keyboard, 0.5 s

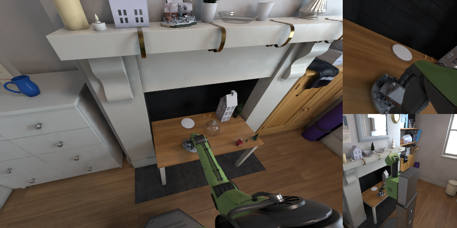R 148 785 478, -5 100 -1, 15 2 99, 54, tips 15 12 124, 21 81 125, 4 81 126, -13 82 121. Base. Head -14 45. Camera 833, 0 70 71, 100 0 0

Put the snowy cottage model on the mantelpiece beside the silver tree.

> f9 x6 thumb 0 5 0 index 0 -4 0 middle 0 -4 0 ring 0 -4 0
